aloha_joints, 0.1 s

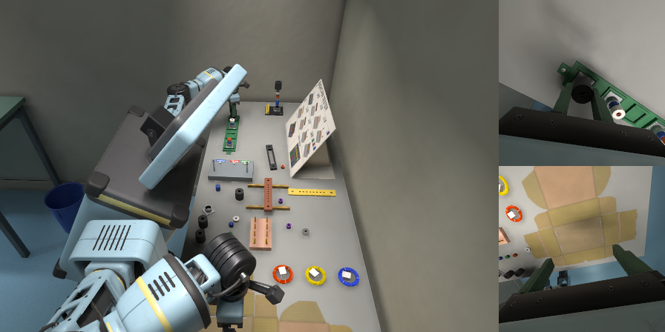R joints 33 117 23 125 126 -94 41, 340 -364 277, 0 0 -100, 0 -100 0, 110. L joints 142 102 -109 58 85 -89 -23, 240 817 49, -1 1 -100, 35 -94 -1, 34. Torso joints 356. Base. Camera 387 -695 983, -3 76 -65, 100 4 0
[2.479, 1.780, -1.904, 1.017, 1.476, -1.554, -0.396, 0.31, 0.584, 2.035, 0.395, 2.175, 2.201, -1.636, 0.709, 1.00, 0.356, 0.000, 0.000, 0.000]

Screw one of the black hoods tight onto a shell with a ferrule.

[2.458, 1.772, -1.900, 1.009, 1.500, -1.544, -0.912, 0.27, 0.581, 2.037, 0.396, 2.172, 2.202, -1.635, 0.707, 1.00, 0.356, 0.000, 0.000, 0.000]
